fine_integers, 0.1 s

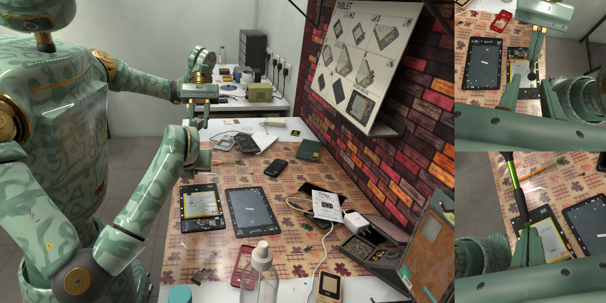R 443 -5 130, -1 68 -73, 100 0 -1, 1. L 446 96 224, 1 -69 -73, -100 0 -1, 30. Base. Camera 561 -659 553, -3 87 -48, 100 5 1
44258,-517,13045,-17821,-17815,-6944,106,44575,9563,22431,17835,-17833,7167,3018,0,0,0

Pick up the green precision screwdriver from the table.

44264,-564,13053,-17819,-17812,-6949,0,44462,9238,22214,17835,-17834,7165,3018,-4,-9,-2
